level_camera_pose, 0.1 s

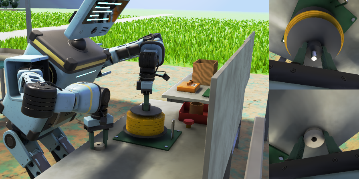R -132 546 1189, -1 100 0, -85 -1 -52, 48. L 63 422 1331, 0 100 0, -7 0 -100, 35. Base. Camera 1361, 1 25 97, 100 -3 0
R467636547499600500415499448048 L516605583500600500493500400035 B500500500

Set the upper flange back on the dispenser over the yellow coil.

R467637547499600500415500448038 L516609583500600500493500400052
